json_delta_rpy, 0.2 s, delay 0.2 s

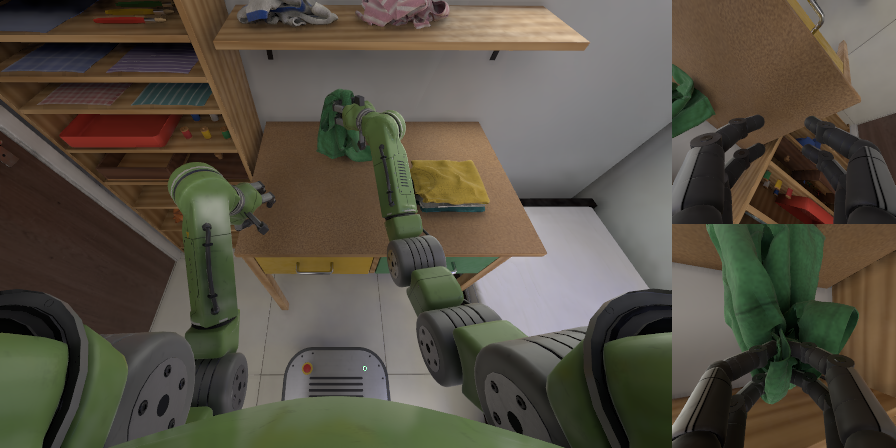R 816 -21 1057, 88 36 -32, -38 93 0, 0, tips 18 -11 144, 18 5 142, -18 9 144, -18 -8 144. L 479 213 989, 52 -1 -86, -60 71 -37, 44, tips 19 30 146, 18 -30 147, -18 -30 147, -18 30 147. Base. Head 0 57. Camera 102 6 1500, 54 0 -84, 0 -100 0

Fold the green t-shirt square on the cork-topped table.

{"right": {"position": {"x": 0.4, "y": -1.0, "z": -0.4}}, "left": {"position": {"x": 0.4, "y": -1.0, "z": 0.0}}, "base": {"forward": 0.2, "left": -0.5, "turn_left": 0.0}}
